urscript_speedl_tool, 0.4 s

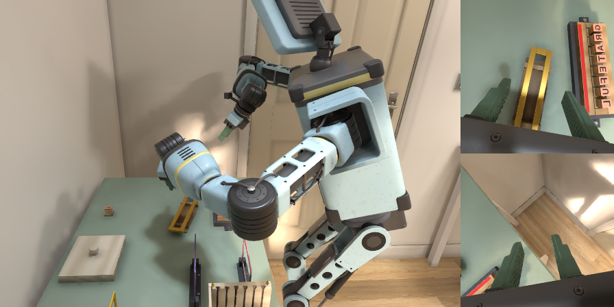R -3 482 1202, -48 85 22, 42 0 91, 38. L -122 540 895, 7 86 51, 99 0 -15, 70. Base. Camera 651, 2 42 91, 100 -4 0

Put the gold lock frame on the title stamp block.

speedl(in_tool([0.000, 0.000, 0.000, 0.00, 0.00, 0.00]), a=5) # right
rq_move(167) # right
speedl(in_tool([-0.027, 0.004, 0.052, 0.00, 0.00, 0.00]), a=5) # left
rq_move(93) # left
set_base([0.000, 0.000, 0.000])
